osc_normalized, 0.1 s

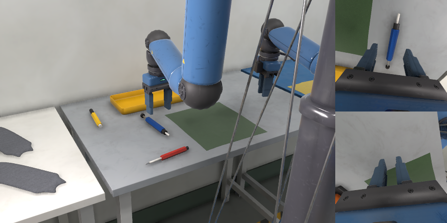R 318 -227 96, 0 0 -100, -95 33 0, 24. L 414 156 82, 0 0 -100, -7 100 0, 60. Base. Camera -506 643 574, 78 -44 -44, -49 -87 0

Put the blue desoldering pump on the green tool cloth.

[-0.122, -0.045, -0.039, 0.009, -0.003, 0.140, 0.50, 0.000, 0.000, 0.000, 0.000, 0.000, 0.000, -0.28, 0.000, 0.000, 0.000]
